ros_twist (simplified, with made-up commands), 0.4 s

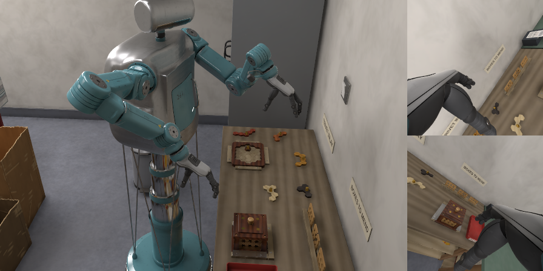R 325 -371 256, 0 0 -100, 100 0 0, 96, tips 15 -12 123, 21 106 124, 4 106 125. L 513 -20 410, 0 0 -100, -100 0 0, 96, tips 15 12 123, 21 -106 124, 4 -106 125. Base. Camera 719 -1371 1136, -30 79 -53, 93 36 0

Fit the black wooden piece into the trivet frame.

right_twist: {linear: {x: 0.001, y: -0.001, z: -0.038}, angular: {x: 0.00, y: 0.00, z: 0.00}}
right_gripper: {position: 0.096}
right_thumb: {thumb_x: 0.000, thumb_y: 0.000, thumb_z: 0.000}
right_index: {index_x: 0.000, index_y: 0.000, index_z: 0.000}
right_middle: {middle_x: 0.000, middle_y: 0.000, middle_z: 0.000}
left_twist: {linear: {x: 0.000, y: 0.001, z: -0.038}, angular: {x: 0.00, y: 0.00, z: 0.00}}
left_gripper: {position: 0.096}
left_thumb: {thumb_x: 0.000, thumb_y: 0.000, thumb_z: 0.000}
left_index: {index_x: 0.000, index_y: 0.000, index_z: 0.000}
left_middle: {middle_x: 0.000, middle_y: 0.000, middle_z: 0.000}
cmd_vel: {linear: {x: 0.000, y: -0.001}, angular: {z: 0.000}}
